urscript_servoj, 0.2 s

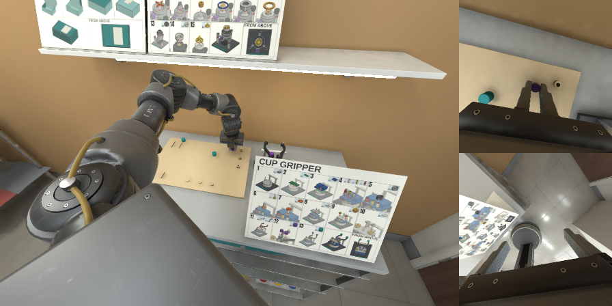R joints 134 30 -119 93 -84 36 145, 529 -288 376, 0 0 -100, 0 -100 0, 110. L joints 92 50 -119 79 -55 -9 -27, 599 497 37, 25 16 -96, 54 -84 0, 17. Torso joints 819. Base. Head 44 44. Camera 110 57 638, 52 49 -70, 69 -73 0
servoj([2.3341, 0.5318, -2.0834, 1.6295, -1.4675, 0.6341, 2.5309]) # right
rq_move(0) # right
servoj([1.5995, 0.8668, -2.0836, 1.3848, -0.9583, -0.1636, -0.4635]) # left
rq_move(216) # left
set_torso([0.819])
set_base([0.000, 0.000, 0.0000])
set_head([0.7594, 0.7691])

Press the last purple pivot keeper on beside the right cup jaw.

servoj([2.3336, 0.5327, -2.0845, 1.6281, -1.4673, 0.6338, 2.5288]) # right
servoj([1.6411, 0.8466, -2.0434, 1.4906, -1.0819, -0.2106, -0.2582]) # left
rq_move(255) # left
set_base([0.000, 0.000, -0.0002])
